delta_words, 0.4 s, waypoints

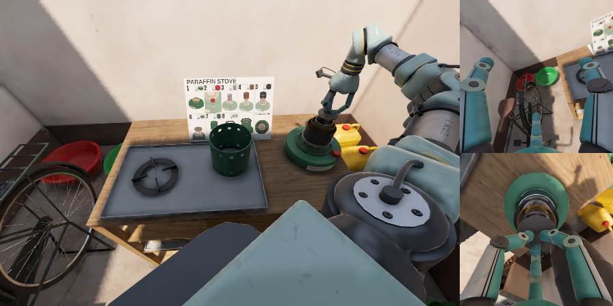R 391 419 590, -1 100 1, 94 1 33, 12, tips 0 -13 146, 12 7 145, -13 6 146. L -523 122 83, -23 35 91, 96 -5 26, 142, tips 0 82 147, 71 -41 147, -71 -41 147. Base. Head -38 49. Camera 1515, 0 75 66, 100 0 0

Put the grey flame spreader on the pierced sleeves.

R left 2 close 12t500512494i486490491m515491491 L right 0 tipaway 0 B500500500 E500500
